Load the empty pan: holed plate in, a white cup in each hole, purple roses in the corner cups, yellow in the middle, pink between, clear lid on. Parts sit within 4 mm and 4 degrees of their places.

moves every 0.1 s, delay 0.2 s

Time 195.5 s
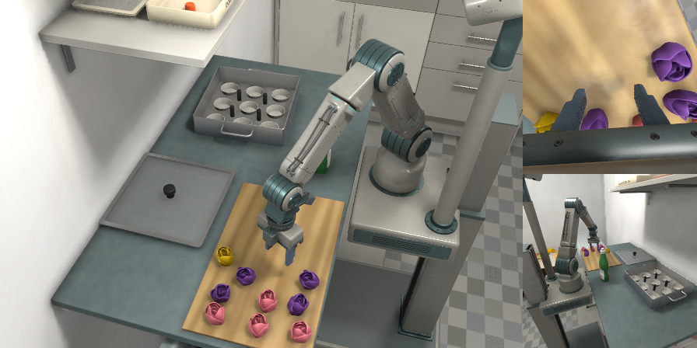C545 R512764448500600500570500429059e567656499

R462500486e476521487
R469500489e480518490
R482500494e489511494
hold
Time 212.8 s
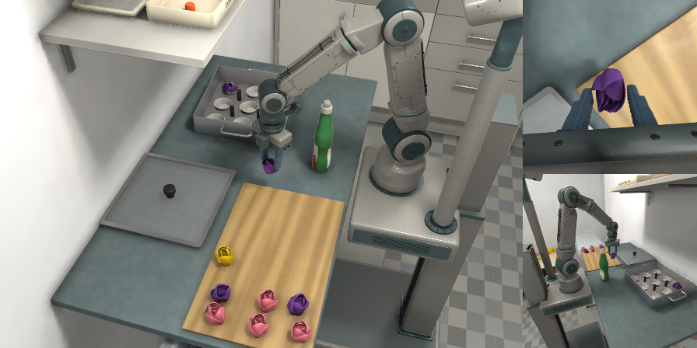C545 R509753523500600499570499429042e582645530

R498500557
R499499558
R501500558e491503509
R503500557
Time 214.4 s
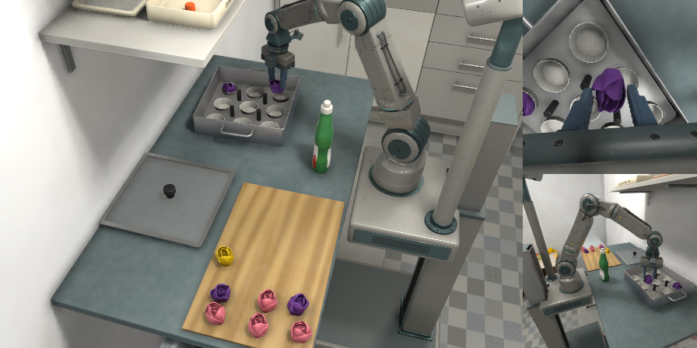C545 R515753620500600499570500429042e565655559

R502500508
hold
hold
R500513500
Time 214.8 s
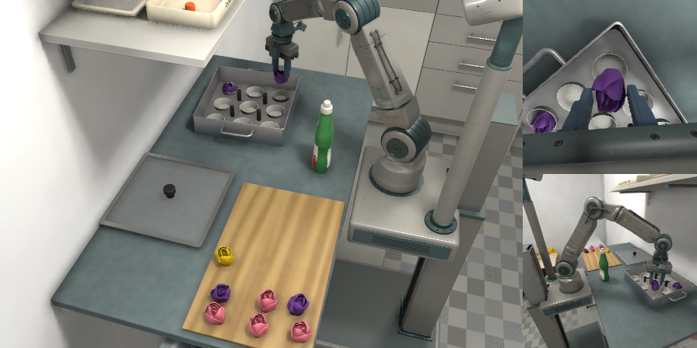C545 R518753632500600499570500429042e564658565

R500527500
R500535500
R499535501e487511508
R500530500e488510506
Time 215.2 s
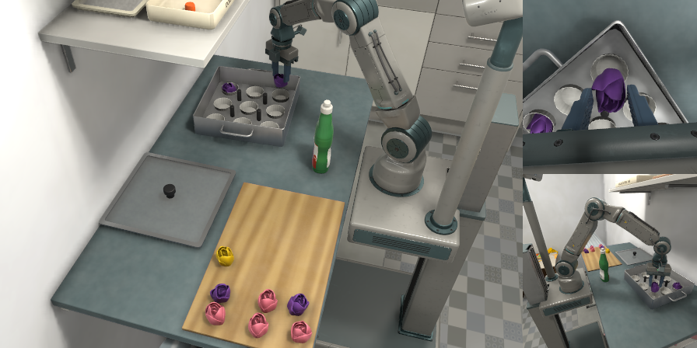C545 R518758631500600500570500429042e562659567

R500523499
R500513500
R500506500500500500515
hold
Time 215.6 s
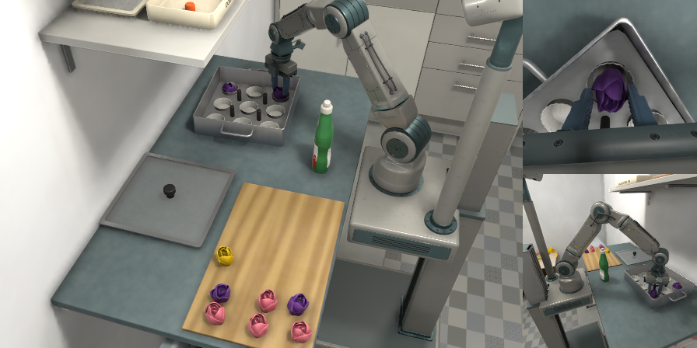C545 R518771631500600500570500429042e558663570

hold
R501500500
R501497500
R500483500
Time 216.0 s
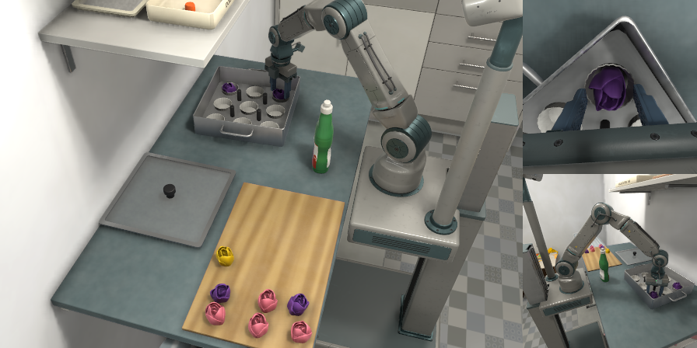C545 R518773631500600500570500429057e557664570

R499469497
R497465483
R493469467500500500503
R490482454
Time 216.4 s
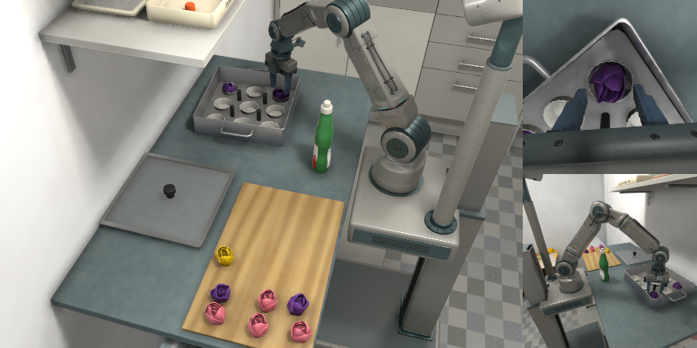C545 R518766631500600500570500429057e559661568

R489493448
R489500446
R489500445
R489500445
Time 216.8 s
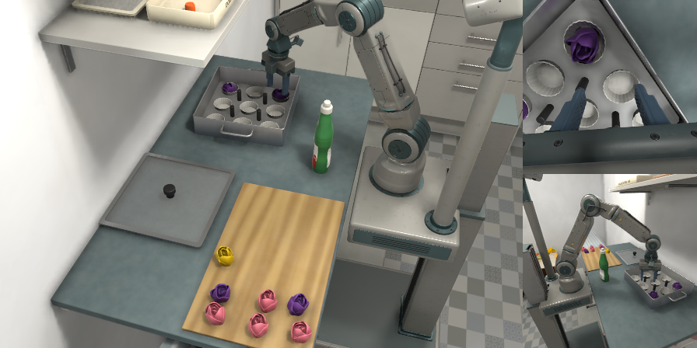C545 R514758614500600500570500429060e565654556

R489500445
R488500446
R489500446
R489500446
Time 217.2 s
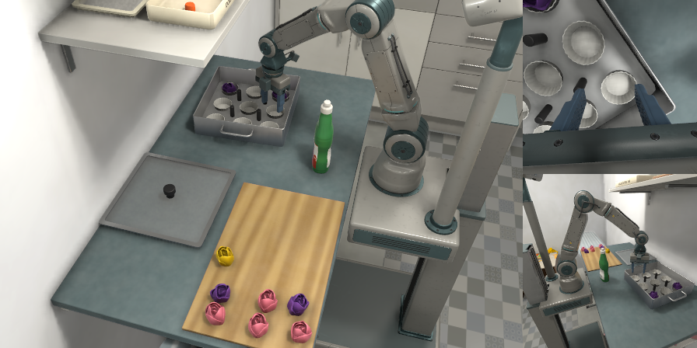C545 R510758590500600500570500429060e569650546

R489500446
R488500445
R488500445e501498482
R489500445e499499482
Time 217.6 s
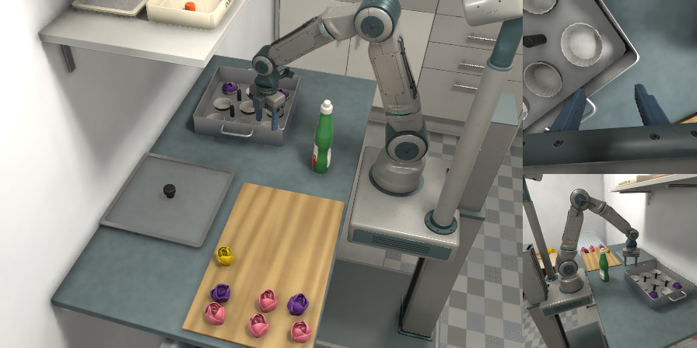C545 R505758567500600500570500429060e572648539

R489500446
R489500446
R489500446
R489500446
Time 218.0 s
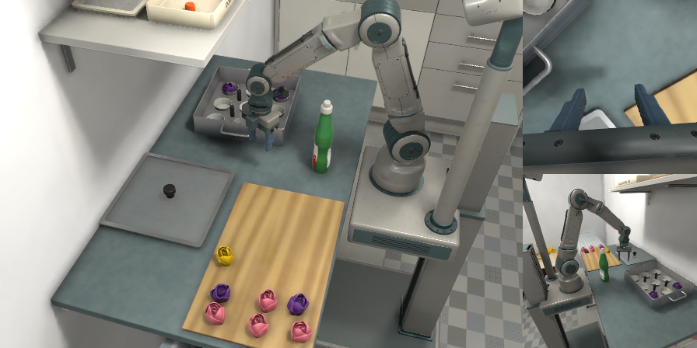C545 R500758543500600501570500429060e572648532

R489501446
R488500446
R488501446
R489501445
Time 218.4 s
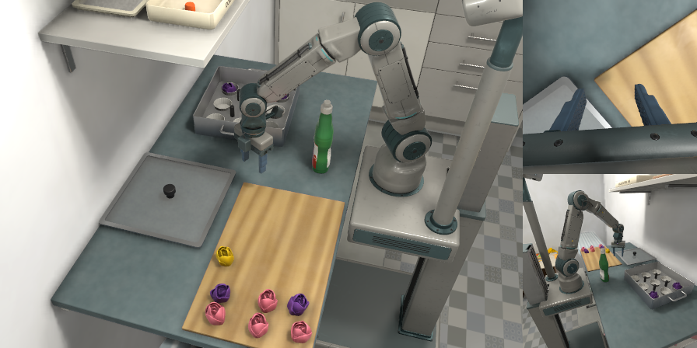C545 R496758520500600501570500429060e569649525

R489502445499500501500
R489503446
R489504446e486513474
R489504446
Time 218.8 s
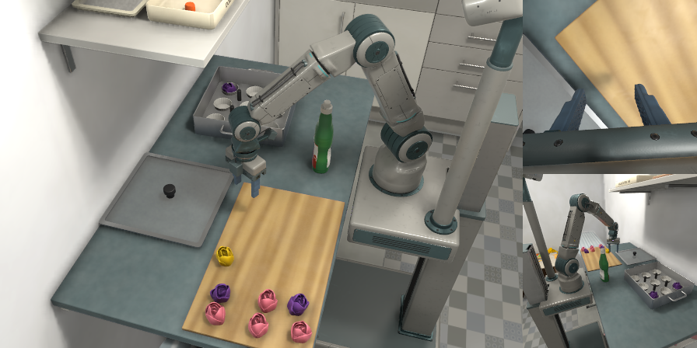C545 R491758497500600500570500429060e563652517

R489505446
R489505447
R489505446
R489505445
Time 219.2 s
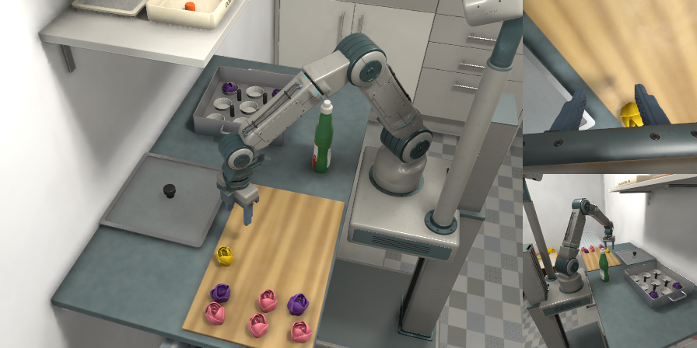C545 R487760473500600500570500429060e557659506

R489505446
R489505446
R489505447
R490505452
